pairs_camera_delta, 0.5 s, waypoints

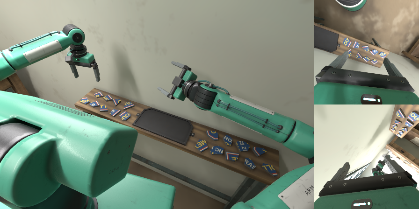R 44 -118 743, -60 -45 67, -48 87 15, 110. L -347 -136 873, 0 74 67, -96 -18 20, 110. Base. Camera 780, 0 -74 -68

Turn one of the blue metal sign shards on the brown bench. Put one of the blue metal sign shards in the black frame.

R: position x=+57 y=+126 z=+56 rotation rx=-52.3 ry=+7.6 rz=+45.2 | L: position x=+0 y=+0 z=+0 rotation rx=+0.1 ry=+0.0 rz=+0.0
